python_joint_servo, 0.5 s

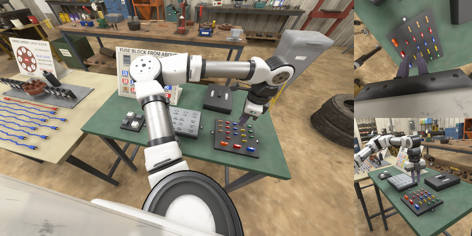R joints -36 108 79 117 69 91 21, 613 -180 146, 0 0 -100, 97 -24 0, 20. Torso joints 635. Base. Camera 245 18 541, 62 15 -77, 23 -97 0
arm.servo_j([-0.630, 1.878, 1.384, 2.043, 1.211, 1.591, 0.369])
arm.gripper.move(0.020)
torso.move(0.635)
base.move(0.000, 0.000, 0.000)

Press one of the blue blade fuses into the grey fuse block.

arm.servo_j([-0.644, 1.888, 1.418, 2.062, 1.225, 1.552, 0.144])
